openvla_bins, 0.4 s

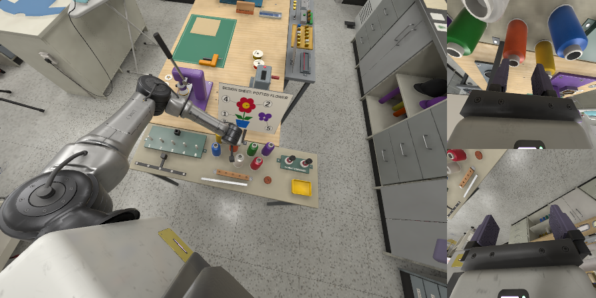R 411 201 234, 0 36 93, 77 59 -23, 94. L 45 -42 805, 5 10 99, -98 -18 7, 43. Base. Head 39 69. Camera 895, 0 -36 -93

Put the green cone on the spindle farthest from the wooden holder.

128 128 128 128 128 128 255 202 133 129 152 131 126 117 128 128 128 128 128
